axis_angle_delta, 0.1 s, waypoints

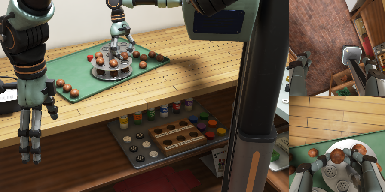R 366 -451 961, -16 18 -97, 77 64 0, 28, tips 0 -22 145, 12 23 146, -12 22 147. L 419 366 1153, 0 0 -100, 0 -100 0, 126, tips 0 75 145, 12 -74 147, -12 -74 147. Base. Camera 143 951 1620, 8 -85 -52, -100 -9 -1

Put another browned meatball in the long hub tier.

right position: 0.0 0.0 0.0; rotation: -0.15 -0.28 0.95 0.7; gripper: 1.3; thumb: 0.0 0.8 -0.2; index: 0.0 -0.6 -0.1; middle: 0.0 -0.5 -0.2
left position: 0.0 0.0 0.0; rotation: 0.06 -1.00 0.01 0.1
base: 0.0 0.0 0.0
